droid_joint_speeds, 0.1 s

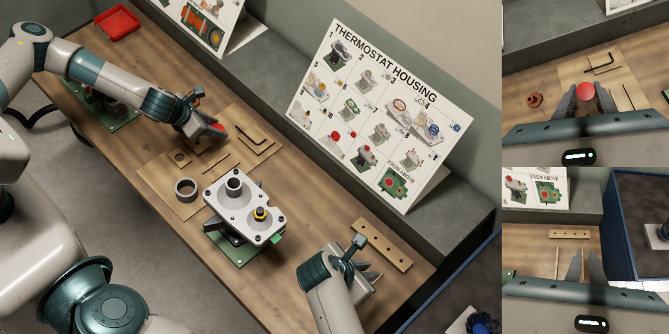R joints 69 72 -91 129 -148 67 81, 581 -405 990, 62 -11 -78, -18 -98 0, 18. L joints 61 43 -90 111 -151 63 68, 654 174 889, 58 -13 -81, -23 -97 0, 44. Torso joints 819. Base. Camera 32 -588 2234, 38 38 -84, 71 -70 0

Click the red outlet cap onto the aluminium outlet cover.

[0.00, 0.00, 0.00, 0.00, 0.01, 0.00, 0.00, 0.86, 0.24, -0.11, 0.03, 0.46, 0.22, 0.42, 0.03, 0.76, -0.002, 0.000, 0.000, 0.00]
